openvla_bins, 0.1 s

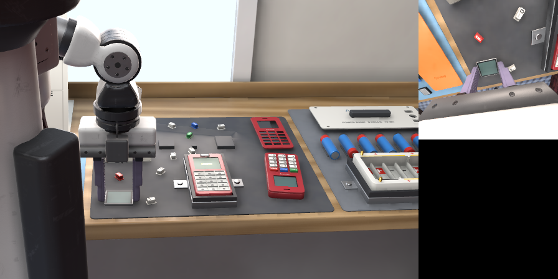R -140 82 999, -5 89 46, 100 1 10, 42. Base. Camera 554, 5 -89 -46

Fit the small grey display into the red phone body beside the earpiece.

129 119 124 128 128 128 91 128 128 128
